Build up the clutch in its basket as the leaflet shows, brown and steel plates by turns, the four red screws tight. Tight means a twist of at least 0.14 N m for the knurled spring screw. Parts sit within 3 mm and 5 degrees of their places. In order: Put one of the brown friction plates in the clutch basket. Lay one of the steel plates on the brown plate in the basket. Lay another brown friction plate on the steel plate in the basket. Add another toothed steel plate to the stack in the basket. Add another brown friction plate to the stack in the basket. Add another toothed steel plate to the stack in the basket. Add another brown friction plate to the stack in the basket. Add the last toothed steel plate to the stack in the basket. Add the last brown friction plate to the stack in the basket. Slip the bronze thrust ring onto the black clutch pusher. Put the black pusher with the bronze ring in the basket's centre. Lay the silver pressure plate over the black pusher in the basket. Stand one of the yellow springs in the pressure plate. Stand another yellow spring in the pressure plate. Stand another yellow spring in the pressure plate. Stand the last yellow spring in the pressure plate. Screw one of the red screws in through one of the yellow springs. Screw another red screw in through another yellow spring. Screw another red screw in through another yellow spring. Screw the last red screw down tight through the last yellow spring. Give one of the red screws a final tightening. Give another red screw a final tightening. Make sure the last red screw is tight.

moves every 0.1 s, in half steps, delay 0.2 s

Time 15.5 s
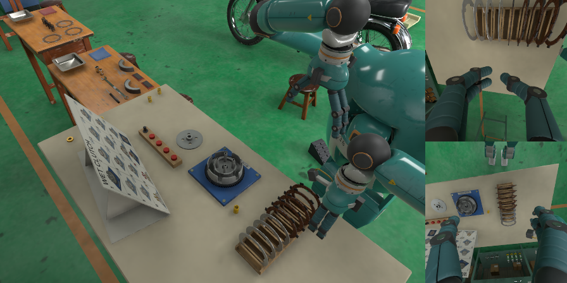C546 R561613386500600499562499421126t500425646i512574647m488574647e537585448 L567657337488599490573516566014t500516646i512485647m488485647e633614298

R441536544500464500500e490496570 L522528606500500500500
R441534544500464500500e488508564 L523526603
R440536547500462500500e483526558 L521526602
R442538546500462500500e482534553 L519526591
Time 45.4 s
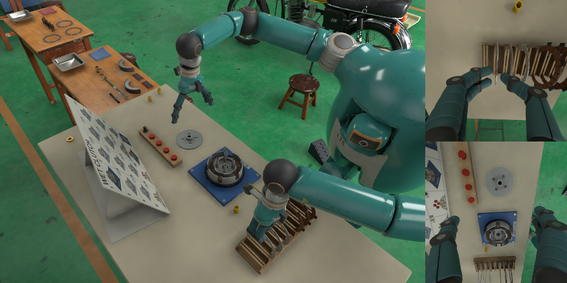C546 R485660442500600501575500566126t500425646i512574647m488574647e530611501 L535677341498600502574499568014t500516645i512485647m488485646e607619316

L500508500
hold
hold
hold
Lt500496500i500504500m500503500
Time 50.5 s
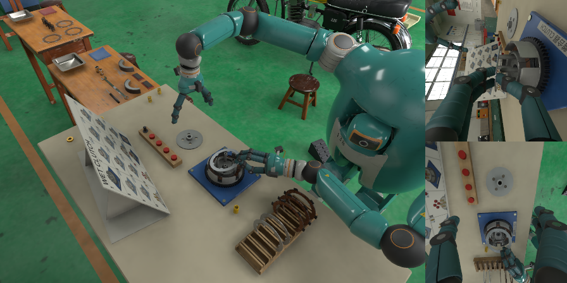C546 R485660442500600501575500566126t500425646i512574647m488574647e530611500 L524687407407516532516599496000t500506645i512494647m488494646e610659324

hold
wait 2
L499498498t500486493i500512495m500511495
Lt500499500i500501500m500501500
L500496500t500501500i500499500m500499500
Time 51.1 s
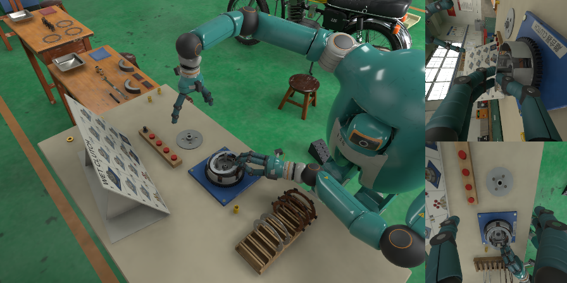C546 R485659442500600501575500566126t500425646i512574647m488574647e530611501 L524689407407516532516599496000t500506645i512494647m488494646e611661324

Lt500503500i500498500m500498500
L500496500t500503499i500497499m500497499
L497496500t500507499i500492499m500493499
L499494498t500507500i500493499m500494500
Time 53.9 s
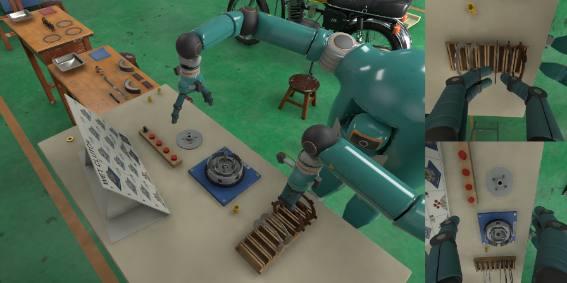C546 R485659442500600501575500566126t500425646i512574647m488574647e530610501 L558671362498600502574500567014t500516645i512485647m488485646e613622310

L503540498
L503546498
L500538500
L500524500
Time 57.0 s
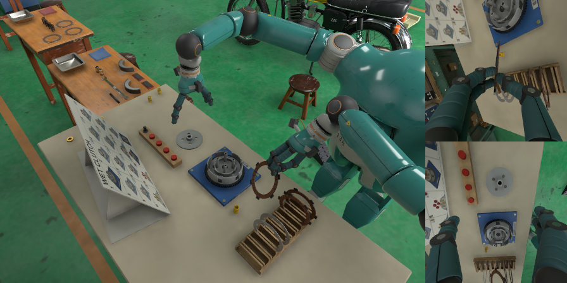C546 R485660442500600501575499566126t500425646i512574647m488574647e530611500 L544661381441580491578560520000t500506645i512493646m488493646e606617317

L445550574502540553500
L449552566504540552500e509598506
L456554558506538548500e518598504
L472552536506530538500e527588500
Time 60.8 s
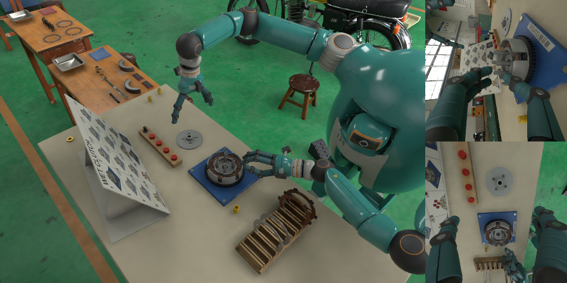C546 R485659442500600501575500566126t500425646i512574647m488574647e530611501 L530684403408526527527596497018t500520646i512486647m488485646e612655319

L517476402510460440500e507412470
L516480398512460439500e514420472
L513478400513460440500e516428475
L513478400513460440500
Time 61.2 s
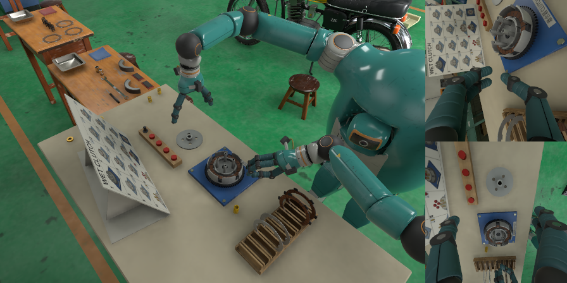C546 R485660442500600501575500566126t500425646i512574647m488574647e530611500 L534677387422562506562577513014t500517646i512485647m488485646e609634315

L514480399513460440500
L514478399513460440500
L513480405514462442500
L511484414512464446500
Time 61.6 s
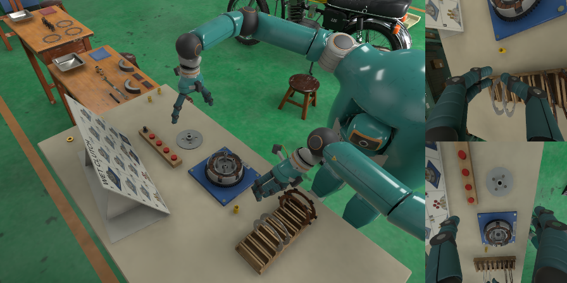C546 R485660442500600501575500566126t500425646i512574647m488574647e530611501 L538673365455589496580543541014t500517646i512485647m488485646e612622311

L508500441512472459500
L504514469510480473500
L502514489506488485500
hold
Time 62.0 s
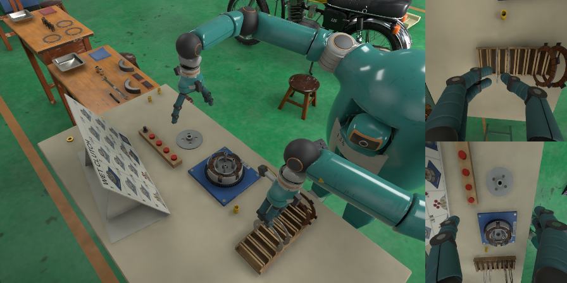C546 R485659442500600501575500566126t500425646i512574647m488574647e530611501 L541671348492600500577507564014t500517646i512485647m488485646e611618312

L500502500
hold
hold
hold
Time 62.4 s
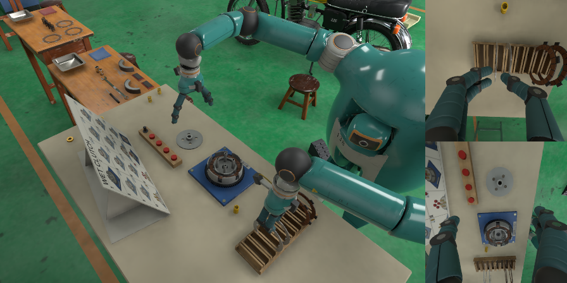C546 R485659442500600501575500566126t500425646i512574647m488574647e530611501 L542673346498600503574500568014t500517646i512485647m488485646e610620313

L497518500
L496534501498500501500
L498542501
L498536501
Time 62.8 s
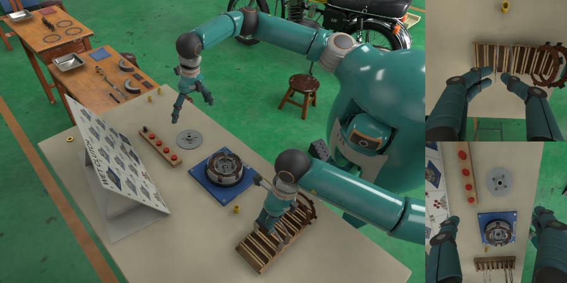C546 R485659442500600501575500566126t500425646i512574647m488574647e530611501 L541675346498600502574500568014t500517646i512485647m488485646e610620313

L500522500
hold
L499500498
hold
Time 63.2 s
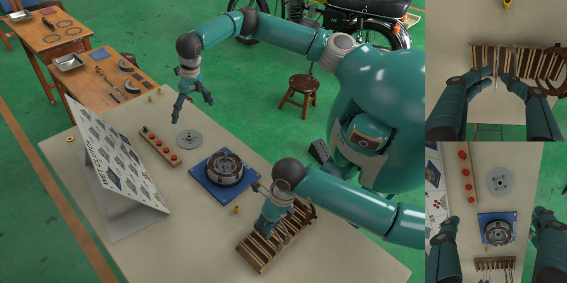C546 R485660442500600501575500566126t500425646i512574647m488574647e530611501 L541681346498600502574500568014t500517646i512485647m488485646e609624313

L500500500t500495500i500504500m500503501
Lt500494500i500505500m500504501
Lt500494500i500505500m500505500
Lt500494500i500505500m500506500
Lt500494500i500505500m500506500
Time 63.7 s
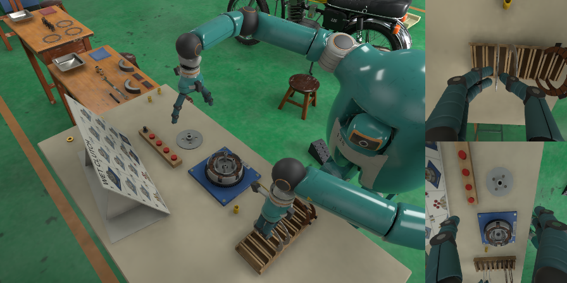C546 R485659442500600501575500566126t500425646i512574647m488574647e530611501 L541682346498600502574501568009t500513646i512488647m488487647e609624313

Li500505500m500506500
Lt500494497i500504498m500504498
Lt500484490i500513493m500512493
Lt500474483i500520489m500520489
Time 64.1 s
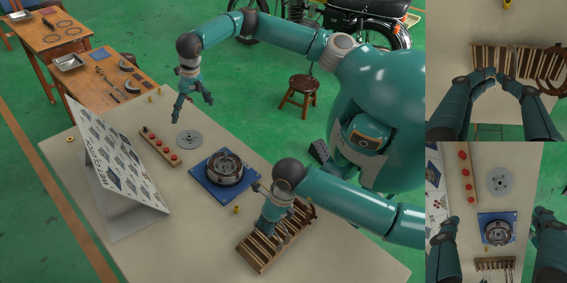C546 R485659442500600501575500566126t500425646i512574647m488574647e530611501 L541681346498600502574501568000t500508646i512492647m488492648e609624313

Lt500472482i500522488m500522488
L500496500i500522488
L500478500t500474483
L500456500498502501500e500470503
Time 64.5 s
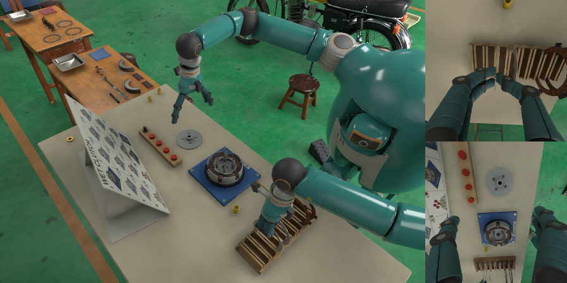C546 R485660442500600501575500566126t500425646i512574647m488574647e530611501 L541681346498600502574501568000t500506645i512493646m488493646e609624313

L500430503493508508500e506454498
L500412510489516518500e512448493
L498422527484528532500e519458486
L492442546481538544500e521470484
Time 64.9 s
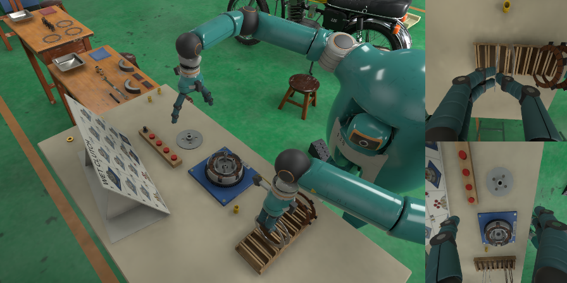C546 R485659442500600500575500566126t500425646i512574647m488574647e530610501 L541672346495600500575504566000t500506644i512493646m488493646e610618313

L486480571484540552500e513496488
L480506590488540554500e502516496
L477524600491540554500
L477530602494538555500
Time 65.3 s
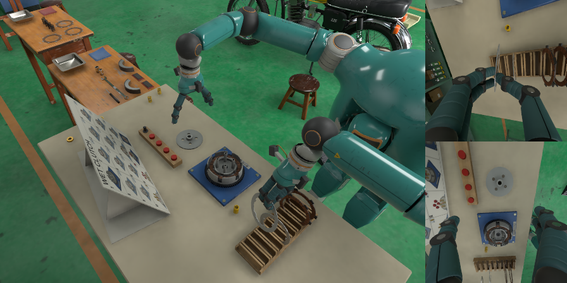C546 R485660442500600501575500566126t500425646i512574647m488574647e530611500 L539660356464593491582536544000t500505644i512493646m488493646e614613311

L478534604495538554500
L477534602494538552500
L474532602495538554500e479578526
L474534602495538554500e483586530
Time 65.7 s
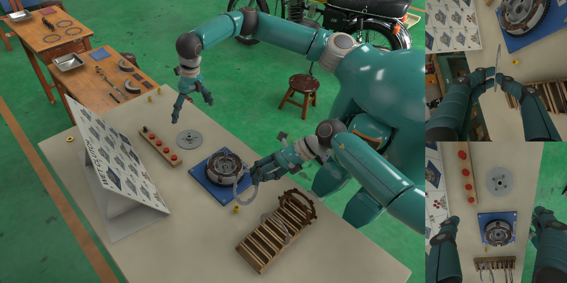C546 R485660442500600501575500566126t500425646i512574647m488574647e530611501 L533666377430571501570569518000t500505644i512493646m488493646e610623313

L478536597495538554500e491596532
L479538586497534550500e503602530
L485540554500528540500e519592518
L492540523502520529500e531574504
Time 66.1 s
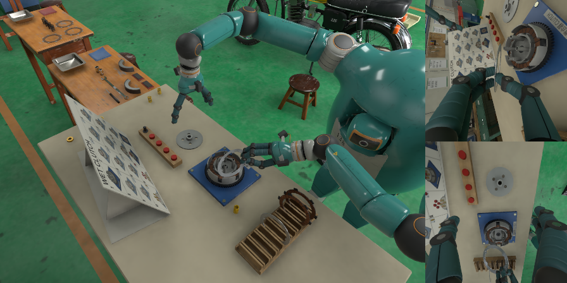C546 R485659442500600501575500566126t500425646i512574647m488574647e530611501 L527672399411540520541591498000t500505644i512493646m488493646e606640319

L498528504502510516500e523544498
L499512498e510518497
hold
L498500497500500500500
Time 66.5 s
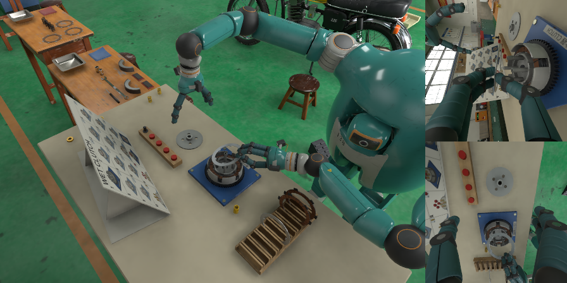C546 R485659442500600501575500566126t500425646i512574647m488574647e530611501 L525679407408520534520598494000t500505644i512493646m488493646e610656321

hold
hold
Lt500475484i500523487m500522488
hold
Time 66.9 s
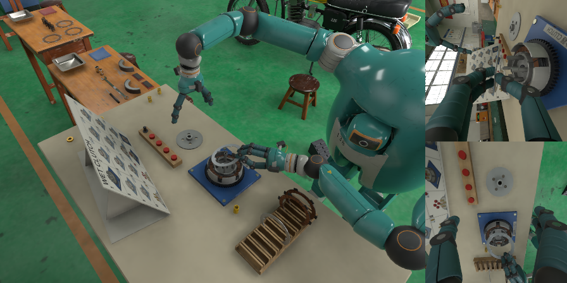C546 R485659442500600501575500566126t500425646i512574647m488574647e530611501 L524680407408520534519598494000t500505644i512493646m488493646e611656321

L500504500
L498516501501498504500
L497530502503496508500
L497534502503496508500
L498530501502496506500
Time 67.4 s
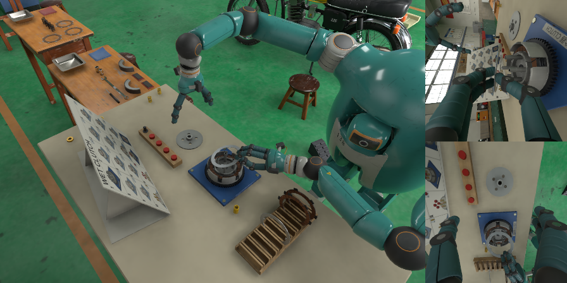C546 R485659442500600501575500566126t500425646i512574647m488574647e530611501 L524682407408518534517598495000t500505644i512493646m488493646e611658322

L500526500
L501522502
L500514500
hold
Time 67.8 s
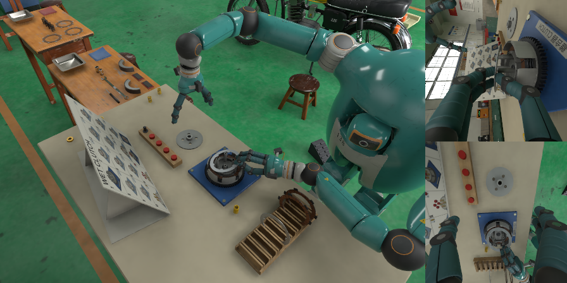C546 R485659442500600501575500566126t500425646i512574647m488574647e530611501 L524688407406515531514599496000t500505644i512493646m488493646e615667325

hold
Lt500481489i500518490m500517491
L497502500t500493497i500506498m500506498e497494500
L497500500t500501500i500499500m500499500e496494498
Lt500502500i500498500m500498500e497496500
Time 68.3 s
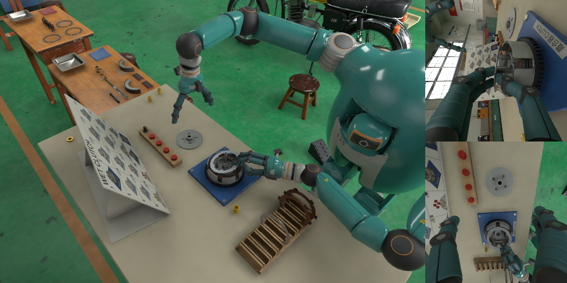C546 R485659442500600501575500566126t500425646i512574647m488574647e530611500 L524689407406515532514599496000t500505644i512493646m488493646e615668325

L497498500t500503500i500497500m500497500
Lt500505500i500497499m500497499
L499496498t500509501i500495500m500495500
L502496499t500511501i500496500m500496500
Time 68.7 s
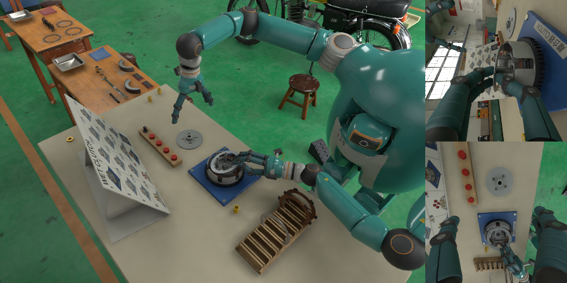C546 R485659442500600501575500566126t500425646i512574647m488574647e530611501 L524689407406515532515599496000t500507644i512490647m488490647e614666325

L506496498t500511501
L514498495t500510502
L527498490t500508502
L541494482502498496500
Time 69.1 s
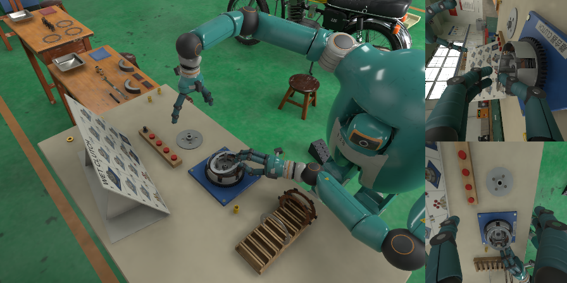C546 R485659442500600501575500566126t500425646i512574647m488574647e530611501 L524687407406515532514599496012t500514644i512486647m488486647e615666324

L546482465506484475500t500499500e504466469
L547470450508470451500t500496500e483432470
L550466440510462437500t500495499e472416476
L553466438511458432500e475424484
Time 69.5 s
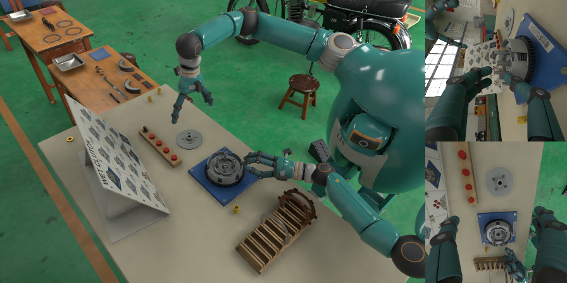C546 R485660442500600501575500566126t500425646i512574647m488574647e530611500 L532686402406521528522598499019t500522646i512485647m488485647e618664319

L555466434510456427500e477434490
L555464431511456424500t500499500e481434492
L556464428511456424500e484434492
L555460426512454423500e488438491
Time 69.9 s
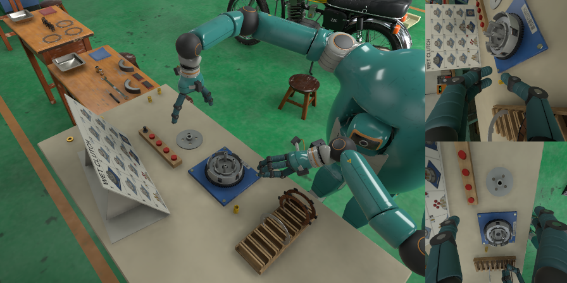C546 R485659442500600501575500566126t500425646i512574647m488574647e530610501 L544679389422562506561576520015t500517645i512485647m488485647e613648315

L554464429511454424500e493438490
L551466434511458429500e500422487
L537478450513464440500e508432487
L520500470513472458500e507460492
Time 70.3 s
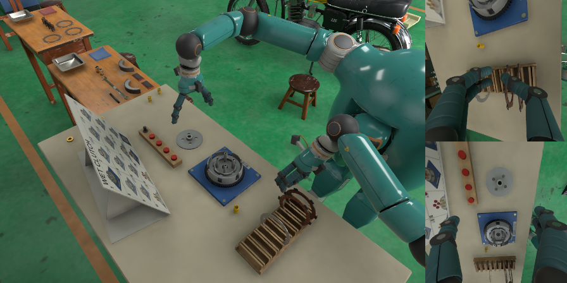C546 R485660442500600501575499566126t500425646i512574647m488574647e530611500 L557673374465594495581532549014t500516645i512485647m488485647e611635313

L508512487510482477500e502482496
L502508496506492491500
hold
hold
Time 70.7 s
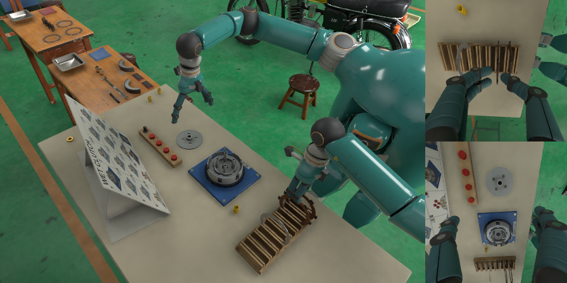C546 R485660442500600501575500566126t500425646i512574647m488574647e530611500 L563671367497600501574501567014t500516645i512485647m488485647e613625311

hold
hold
L500518500
L502534499
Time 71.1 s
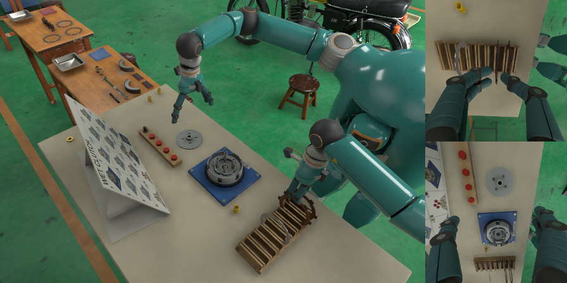C546 R485659442500600501575500566126t500425646i512574647m488574647e530611501 L563672367498600502574500567014t500516645i512485647m488485647e613625310

L502540499
L500534500500498500500
L500522500
hold
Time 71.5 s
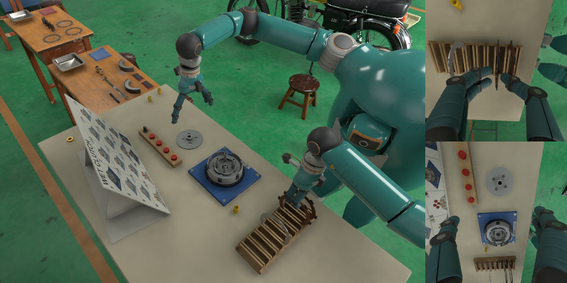C546 R485660442500600501575500566126t500425646i512574647m488574647e530611501 L563678367498600502574500567014t500516645i512485647m488485647e613629310

L500500500
hold
Lt500496500i500504500m500504500
Lt500495500i500505500m500505500
Lt500495500i500505500m500505500
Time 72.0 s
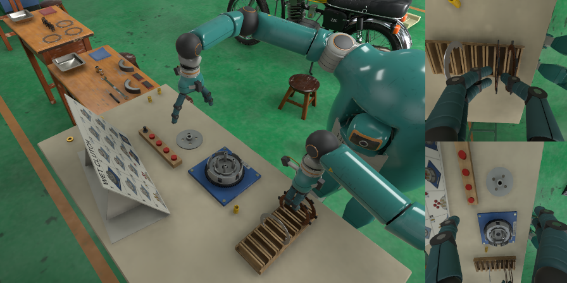C546 R485659442500600501575500566126t500425646i512574647m488574647e530611501 L563680367498600502573500568014t500516645i512485647m488485647e613630310

Lt500495500i500505500m500505500
Lt500495500i500505500m500505500
Lt500495500i500505500m500505500
Lt500496498i500504498m500504498
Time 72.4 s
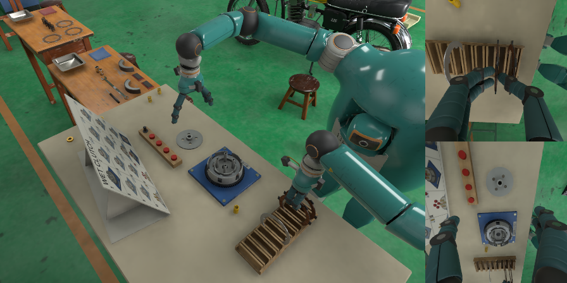C546 R485659442500600501575500566126t500425646i512574647m488574647e530611501 L563680367498600502573500568004t500511645i512490647m488490647e613630310

Lt500485492i500512494m500512494
Lt500475484i500520489m500520489
Lt500472482i500522488m500522488
L500496500m500522488
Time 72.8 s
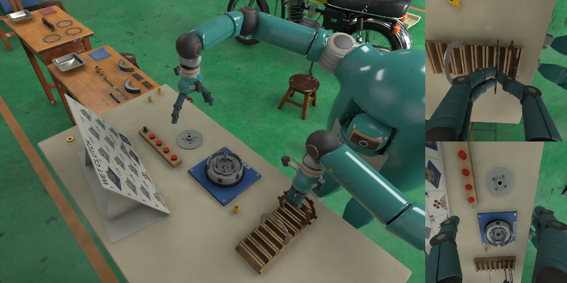C546 R485660442500600501575500566126t500425646i512574647m488574647e530611501 L563680367498600502573500568000t500508645i512493646m488493646e613630310

L500480500i500522488
L500460500498502501500
L500434500495506506500
L498418504491514514500
L488422517484528529500
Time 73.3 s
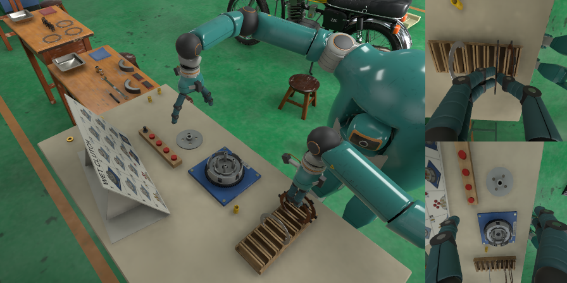C546 R485659442500600501575500566126t500425646i512574647m488574647e530611501 L563676366498600502574501568000t500507644i512493646m488493646e613628310

L477442530480538543500
L462472546481542552500
L449502558485542554500
L441524567491540554500e480526517
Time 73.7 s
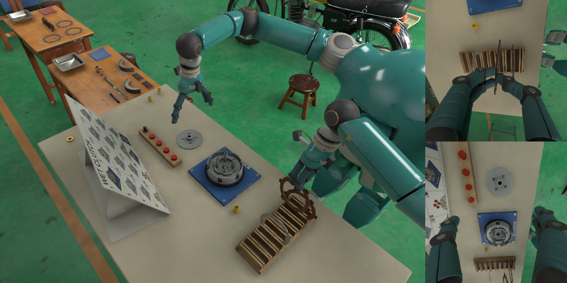C546 R485659442500600501575500566126t500425646i512574647m488574647e530611501 L561660370477597493582524552000t500507644i512493646m488493646e612618311

L437534570494538552500
L437538570494538552500
L436538571495540554500
L437538572495540554500
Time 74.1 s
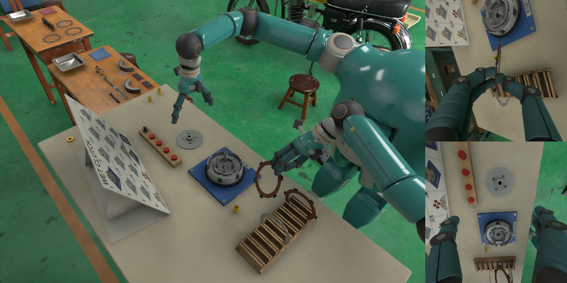C546 R485660442500600501575500566126t500425646i512574647m488574647e530611500 L547663383440580497577559524000t500507644i512493646m488493646e607623315

L436540571494538552500e497572520
L438542564496538551500e503576518
L446542555497536550500e512582513
L468548534502528539500e524582505
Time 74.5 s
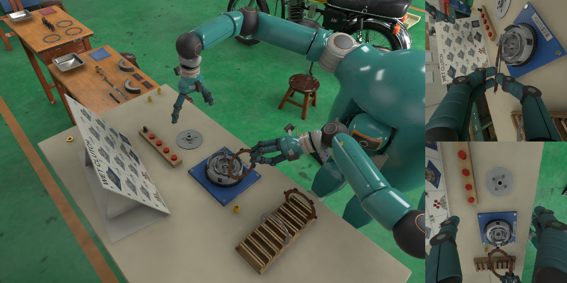C546 R485659442500600501575500566126t500425646i512574647m488574647e530611501 L533670398416552514553585502000t500507644i512493646m488493646e605637320

L486540515503522528500
L497528502502512513500
L499514498
L499502498501500502500
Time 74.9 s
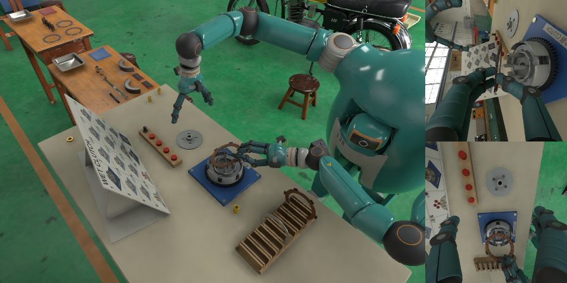C546 R485659442500600501575500566126t500425646i512574647m488574647e530610501 L524678407409527532525596493000t500507644i512493646m488493646e609652321

Lt500475484
hold
hold
L498514501502498506500
